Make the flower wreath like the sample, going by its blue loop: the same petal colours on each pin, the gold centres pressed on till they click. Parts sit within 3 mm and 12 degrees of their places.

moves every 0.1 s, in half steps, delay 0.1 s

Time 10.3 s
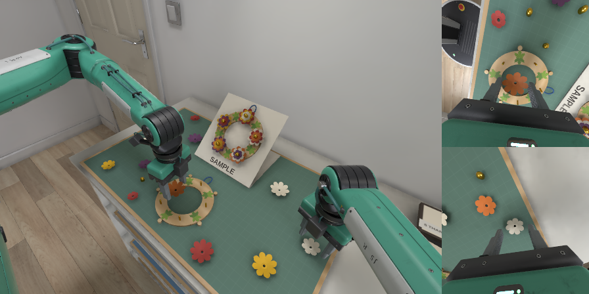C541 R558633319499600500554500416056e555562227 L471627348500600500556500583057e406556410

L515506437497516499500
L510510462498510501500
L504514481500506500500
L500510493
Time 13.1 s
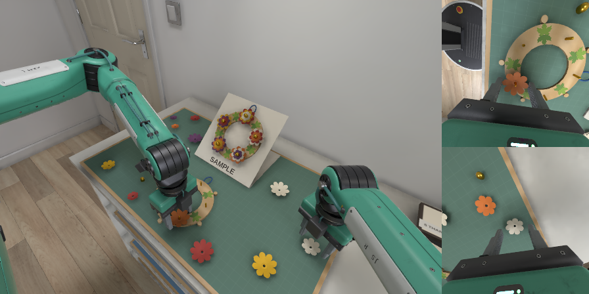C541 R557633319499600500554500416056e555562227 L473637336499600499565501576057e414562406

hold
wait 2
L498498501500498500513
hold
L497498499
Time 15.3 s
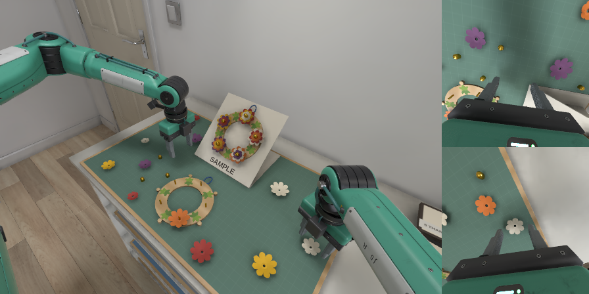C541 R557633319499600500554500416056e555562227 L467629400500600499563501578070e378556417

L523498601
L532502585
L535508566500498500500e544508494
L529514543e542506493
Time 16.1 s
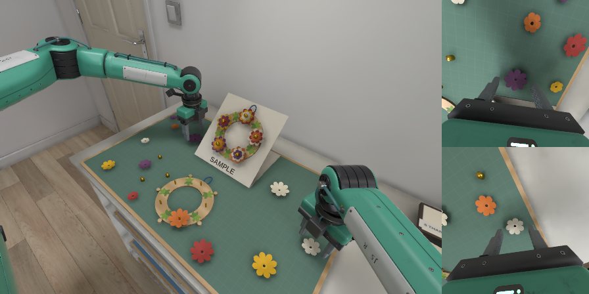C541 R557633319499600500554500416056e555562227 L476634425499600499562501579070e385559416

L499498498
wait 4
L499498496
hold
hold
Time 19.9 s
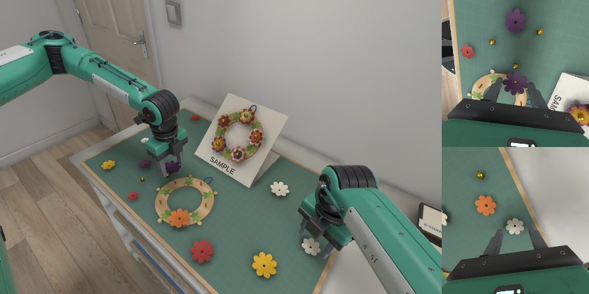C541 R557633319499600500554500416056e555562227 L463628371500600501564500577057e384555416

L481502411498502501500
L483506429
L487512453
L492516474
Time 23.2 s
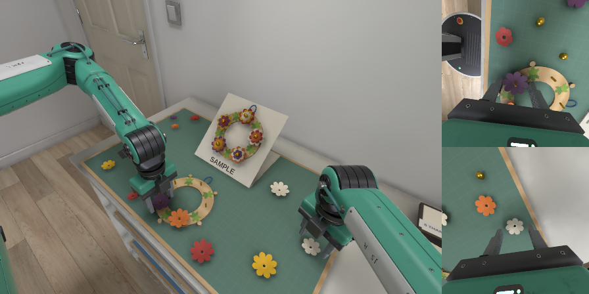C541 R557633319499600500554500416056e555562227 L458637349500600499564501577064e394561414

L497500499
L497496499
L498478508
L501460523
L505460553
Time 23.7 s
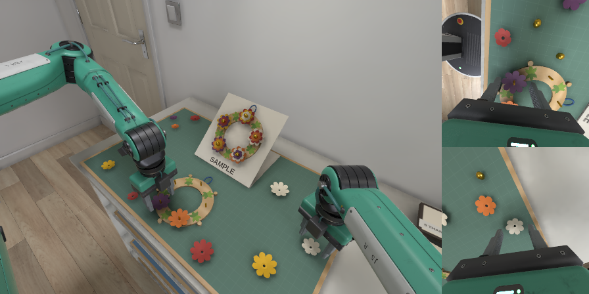C541 R557633319499600500554500416056e555562227 L458634350500600499564501577064e394560414

L509470584
L510484603500502500500
L511494609e455490509
L511498609502502499500e463492506
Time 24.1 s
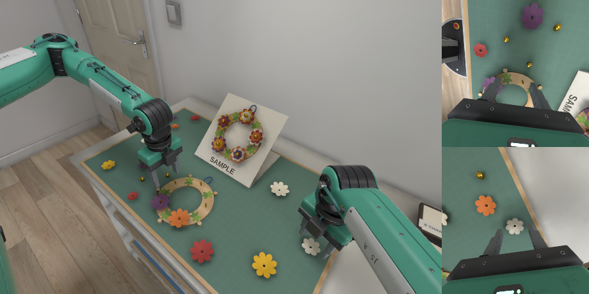C541 R557633319499600500554500416056e555562227 L460629368500600499565501576064e384556416

L510498607502502499500e469498504
L510498607e477500501
L513500607500502500500e488498501
L513498607e491502501
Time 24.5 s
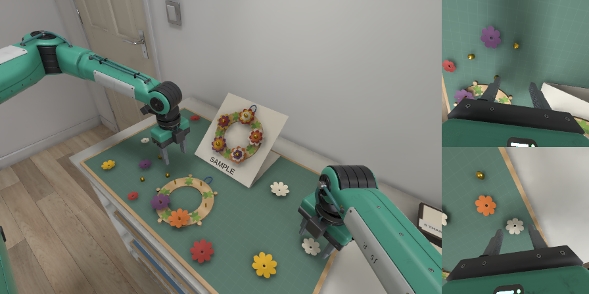C541 R557633319499600500554500416056e555562227 L464629391500600499566501575064e376555417

L513498607503502501500e498504501
L510498607503502501500e504504499
L512498606502504499500e512504499
L512498606e521504498
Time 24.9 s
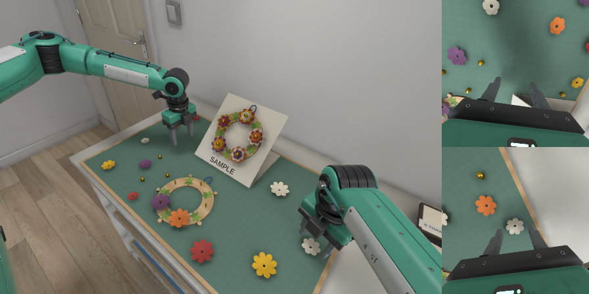C541 R557633319499600500554500416056e555562227 L467629415499600499567501574064e375555418

L512498606
L512498606500502500500
L512500606
L512498603503502501500
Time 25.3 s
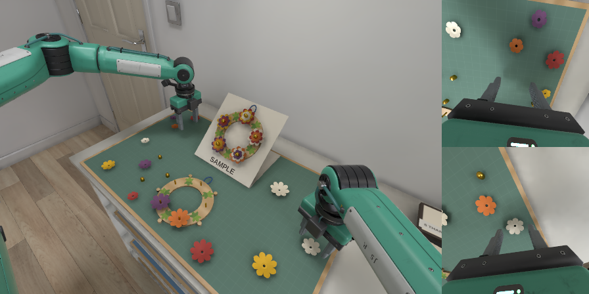C541 R557633319499600500554500416056e555562227 L470629438500600498569501573064e379556417

L512498599
L510504583
L507512563
L504518538
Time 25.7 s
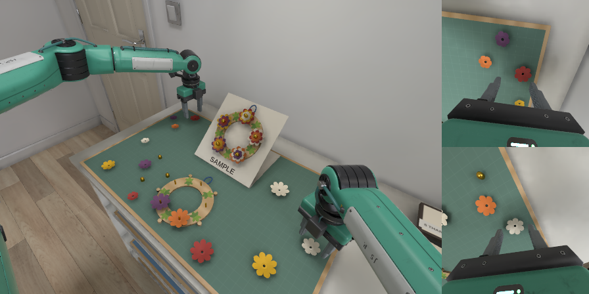C541 R557633319499600500554500416056e555562227 L472631459499600499569501572064e391560415

L503520515
L499514503
hold
hold
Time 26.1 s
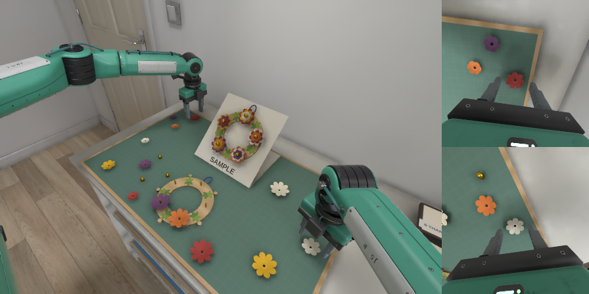C541 R557633319499600500554500416056e555562227 L473634462499600500569501572064e394562414

L499496498500502500500
Le515496497
hold
L498498497
hold
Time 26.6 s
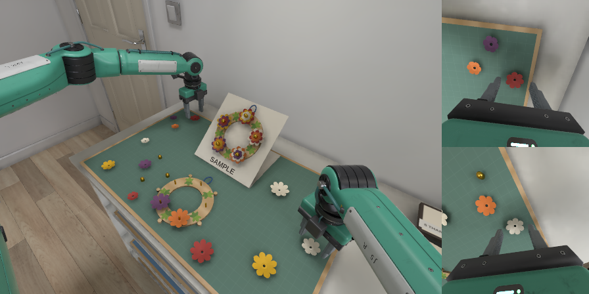C541 R557633319499600500554500416056e555562227 L473634462499600500570501572064e394561414

hold
L499498498
hold
R499506498500502500496
R498516501
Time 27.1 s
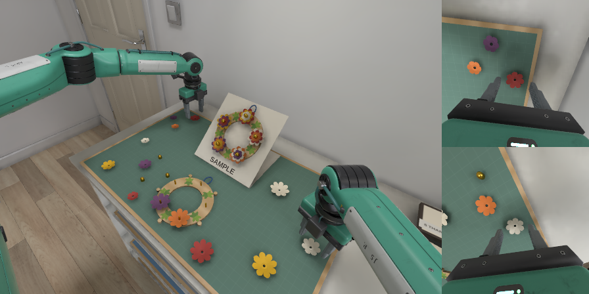C541 R557633319499600500554500416056e555562227 L473634462499600500570501572064e394561414

R498522501
R498520501
R497512499
hold
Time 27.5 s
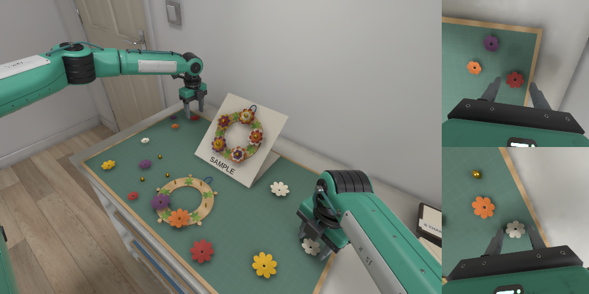C541 R557638320499600500553500415052e554565228 L473634462499600500570501572064e394561414

hold
R499498498
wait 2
R499498498500500500490
hold
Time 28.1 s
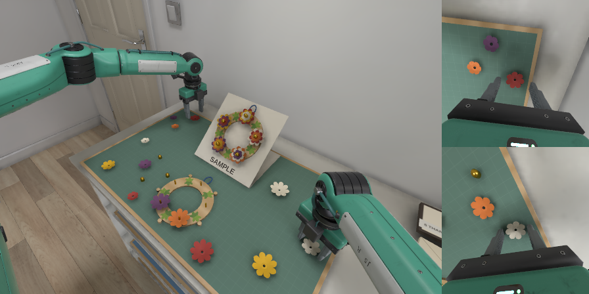C541 R557638320499600500553500415051e554565228 L473634462499600500570501572064e394561414

hold
hold
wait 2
R496474501500504500500
R488452501500508500500e502476506
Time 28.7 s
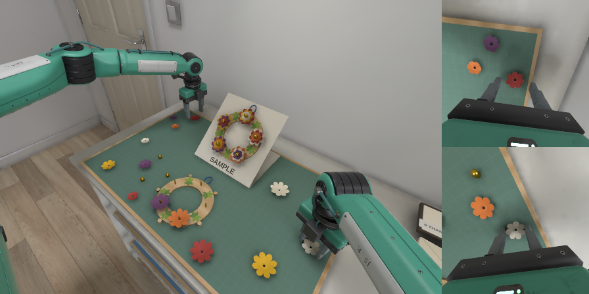C541 R557638320499600500553500415042e555564228 L473634462499600500570501572064e394561414

R460442508500518500500
R446456510500520500500
R463478506
hold
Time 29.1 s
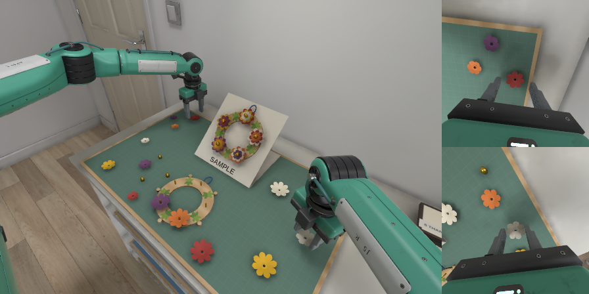C541 R550628321499600500543500410042e555560229 L473634462499600500570501572064e394561414

hold
R499498498
hold
R494496499
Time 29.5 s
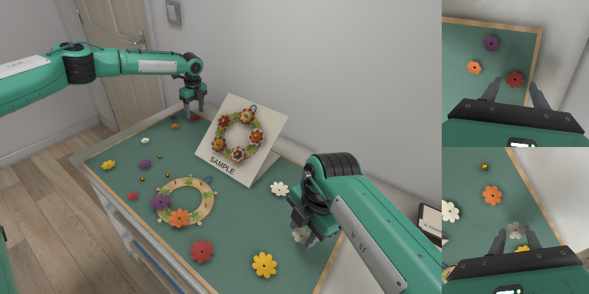C541 R549628321499600500543500410042e555560229 L473634462499600500570501572064e394561414

R476496504500504500500
R452494508500508500500
R425494515500518500500
R404496519500528500500
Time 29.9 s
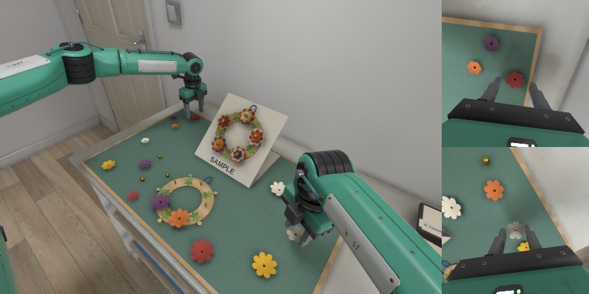C541 R543627323499600500539500408042e555560231 L473634462499600500570501572064e394561414

R397498520500534500500
R399498518500536500500
R403498518500538500500
R406498518500538500500e492502559
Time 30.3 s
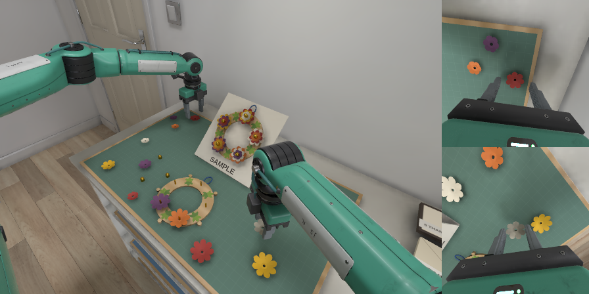C541 R524627327500600500519500402042e554561239 L473634462499600500570501572064e394561414

R406498518501536502500e490500560
R406498518501536502500e487508562
R408500517500538500500e483512567
R406500518500538500500
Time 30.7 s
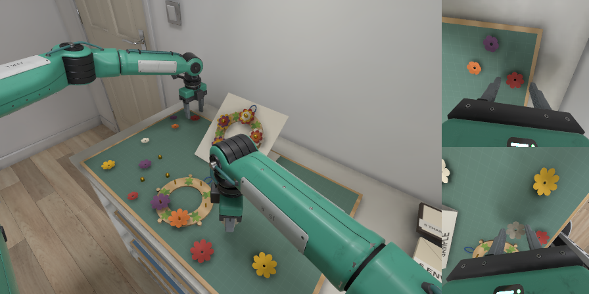C541 R504627331500600500491500400042e552562251 L473634462499600500570501572064e394561414

R404500519501536502500
R403498518501534502500
R415500514500528500500
R431504513500522500500
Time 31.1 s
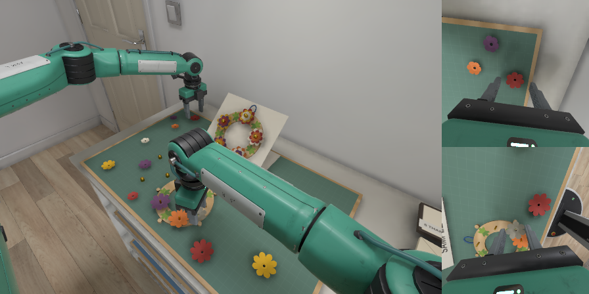C541 R484627335499600500465500406042e547564267 L473634462499600500570501572064e394561414

R457512508501514502500
R478516503501506502500
R492510498
hold
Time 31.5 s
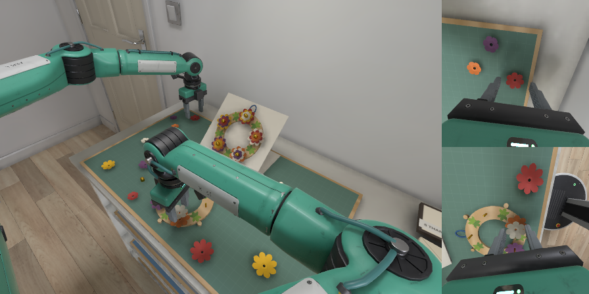C541 R474630338499600500455499411042e543567275 L473634462499600500570501572064e394561414

R501500497500500500500
R501500497
hold
hold
hold
hold
R501498497
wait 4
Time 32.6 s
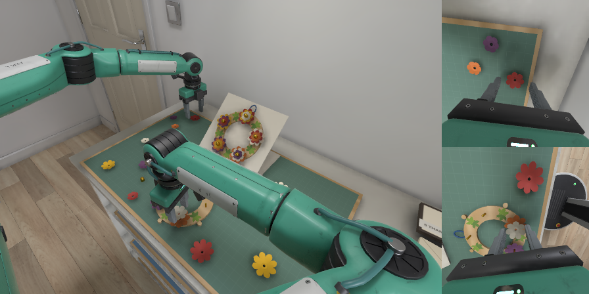C541 R473630337499600500455499411042e543568275 L473634462499600500570501572064e394561414

hold
R499502496
R499508496
R499514496
R499518498
R499518498
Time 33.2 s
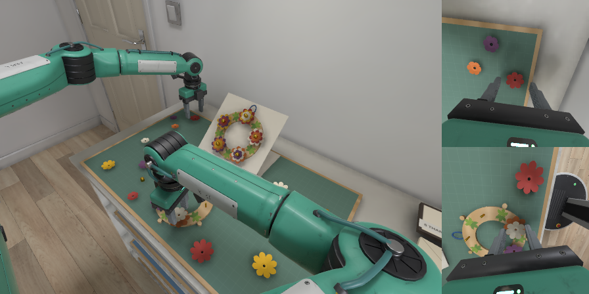C541 R473632337499600500455499411042e543569275 L473634462499600500570501572064e394561414

R501514497
R501506497
hold
hold
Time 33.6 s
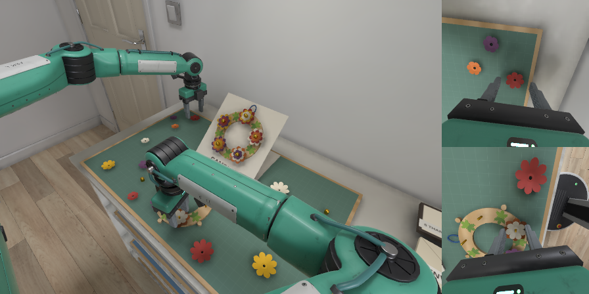C541 R473635337499600500455499411042e542570275 L473634462499600500570501572064e394561414

hold
hold
R499500498502500499528
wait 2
R501498497
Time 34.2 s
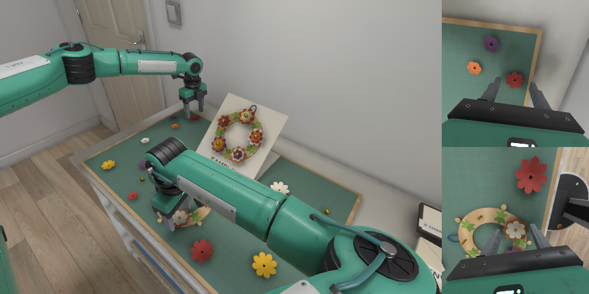C541 R473635337500600500455500411070e542570275 L473634462499600500570501572064e394561414

R504488492500502500500
R510472483500506500500
R522466468500512500500
R537472448500524500500
